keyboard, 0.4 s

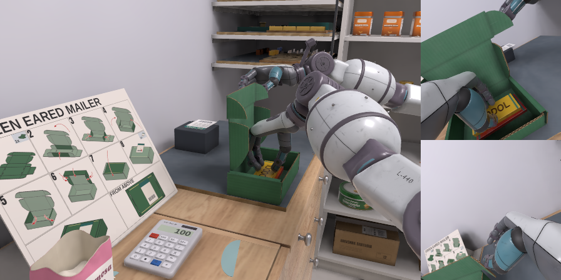R 123 190 1052, -57 38 -73, -79 -1 61, 28, tips 21 34 153, 30 82 154, 6 82 154. L 156 358 884, 1 99 14, 89 6 -45, 22, tips 22 -36 153, 30 -79 155, 6 -79 155. Base. Camera 422, 0 31 95, 100 -1 0

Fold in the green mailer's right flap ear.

R> d9 f3 s3 q8 x11 thumb 1 10 -2 index 0 -6 -1 middle 0 -3 -1 L> z6 thumb -1 1 1
